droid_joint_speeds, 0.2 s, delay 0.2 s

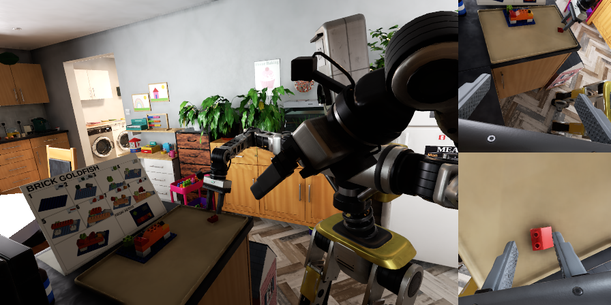R joints 91 101 -96 132 -98 70 15, 329 -370 968, 28 8 -96, 29 -96 0, 46. L joints 102 48 -61 78 -51 96 -38, 457 171 1283, 1 -74 -68, -100 -5 3, 110. Torso joints 434. Base. Camera 703 417 1413, -49 -84 -25, -85 52 -7

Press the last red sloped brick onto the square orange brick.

[-0.04, -0.05, 0.03, 0.07, -0.20, 0.10, 0.77, 0.59, 0.00, 0.00, 0.00, 0.00, 0.00, 0.00, 0.00, 0.00, 0.000, 0.000, 0.000, 0.00]
